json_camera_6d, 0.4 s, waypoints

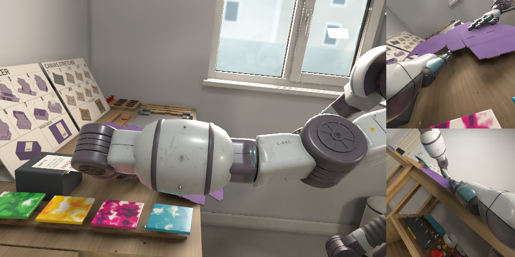R 29 201 1000, -72 68 -13, -47 -62 -63, 34, tips 71 129 92, 37 178 119, 7 189 127. L -196 191 742, -11 90 43, 7 44 -90, 33, tips 73 -128 92, 37 -173 125, 6 -190 126. Base. Camera 1227, 10 -95 -28
{"right": {"position": [0.029, 0.201, 1.000], "rotation": [0.511, 0.391, -0.765, -0.468, -0.620, -0.630], "gripper": 0.034, "thumb": [0.071, 0.129, 0.092], "index": [0.037, 0.178, 0.119], "middle": [0.007, 0.189, 0.127]}, "left": {"position": [-0.196, 0.191, 0.742], "rotation": [0.991, 0.069, 0.116, 0.074, 0.436, -0.897], "gripper": 0.033, "thumb": [0.073, -0.128, 0.092], "index": [0.037, -0.173, 0.125], "middle": [0.006, -0.190, 0.126]}, "base": [0.000, 0.000, 0.000]}

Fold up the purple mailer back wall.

{"right": {"position": [0.052, 0.197, 1.001], "rotation": [0.534, 0.279, -0.798, -0.669, -0.438, -0.601], "gripper": 0.033, "thumb": [0.072, 0.129, 0.092], "index": [0.037, 0.177, 0.120], "middle": [0.006, 0.186, 0.131]}, "left": {"position": [-0.197, 0.192, 0.743], "rotation": [0.991, 0.069, 0.117, 0.075, 0.440, -0.895], "gripper": 0.032, "thumb": [0.072, -0.128, 0.092], "index": [0.037, -0.173, 0.124], "middle": [0.006, -0.190, 0.125]}, "base": [0.000, 0.000, 0.000]}
